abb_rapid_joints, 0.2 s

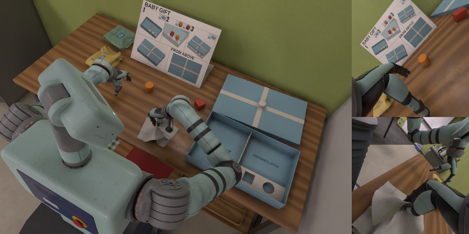R joints 54 35 -49 108 95 -82 3, 412 -4 64, 0 0 -100, 2 100 0, 0, tips 12 30 105, 18 40 105, 5 41 105. L joints 32 34 -14 122 66 -122 78, 490 214 99, -1 0 -100, -100 0 1, 81, tips 13 11 103, 18 -89 104, 4 -90 106. Torso joints 229. Base. Camera -87 -298 994, 51 21 -83, 47 -88 7
T_ROB_R: MoveAbsJ [53.9,35.5,-49.0,108.3,95.4,-81.8,2.9], vmax, fine, tool0;
T_ROB_R: g_MoveTo 0.0;
T_ROB_R: Set_thumb [12.2,29.6,104.9];
T_ROB_R: Set_index [18.3,40.4,105.0];
T_ROB_R: Set_middle [4.9,40.6,105.3];
T_ROB_L: MoveAbsJ [31.5,34.0,-14.4,122.0,65.9,-121.9,77.8], vmax, fine, tool0;
T_ROB_L: g_MoveTo 80.6;
T_ROB_L: Set_thumb [12.7,10.7,103.2];
T_ROB_L: Set_index [17.6,-89.4,103.8];
T_ROB_L: Set_middle [3.6,-89.6,105.7];
Set_torso [229.2];
Set_base [0.0,0.0,0.0];

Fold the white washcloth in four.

T_ROB_R: MoveAbsJ [54.1,35.4,-49.3,108.3,95.1,-82.0,3.3], vmax, fine, tool0;
T_ROB_R: Set_thumb [14.9,53.2,95.2];
T_ROB_R: Set_index [15.3,24.4,97.3];
T_ROB_R: Set_middle [4.4,33.7,101.7];
T_ROB_L: Set_thumb [13.3,10.4,103.2];
T_ROB_L: Set_index [17.6,-89.3,103.9];
T_ROB_L: Set_middle [3.6,-89.8,105.7];
Set_base [0.0,-0.1,0.0];
